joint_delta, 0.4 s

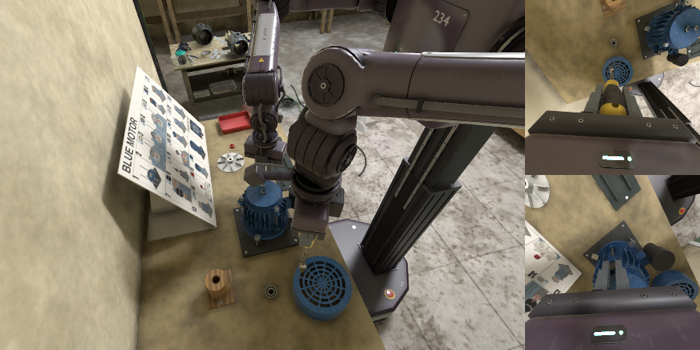R joints 87 22 -111 94 -69 -4 105, 446 -67 201, 0 0 -100, -84 54 0, 9. L joints 131 49 -130 113 -73 21 123, 447 248 386, -1 -1 -100, -42 -91 1, 33. Torso joints 912. Base. Camera 570 475 821, -13 -65 -75, -97 23 -3

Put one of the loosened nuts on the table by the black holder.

R543487447510544532164491 L503500501500497503500467 T498 B500500500
